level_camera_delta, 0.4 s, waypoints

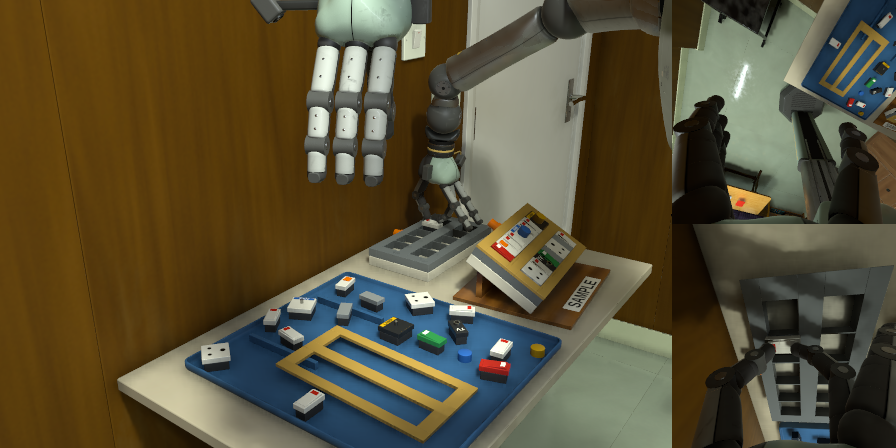R 213 532 1457, -6 100 4, 77 7 -63, 17, tips 0 -19 144, 23 101 130, 0 15 144, -23 101 130. L 24 142 581, 0 100 0, 28 0 96, 126, tips 0 76 145, 23 -74 147, 0 -74 147, -23 -74 147. Base. Camera 598, -1 35 94, 100 2 0

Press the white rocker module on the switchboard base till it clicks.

R499509499499500500483t500510497i500494505m500490497r500494505 L498500503500500500500 B500500500
